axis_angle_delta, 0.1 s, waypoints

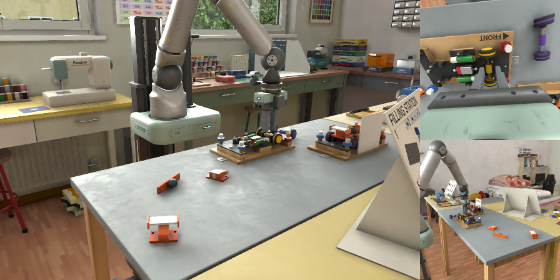R 437 162 68, 0 0 -100, -2 100 0, 24. Camera 1189 -623 373, -77 56 -31, 58 81 0

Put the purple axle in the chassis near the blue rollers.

position: -0.6 1.5 1.1; rotation: -0.62 0.46 -0.64 0.4
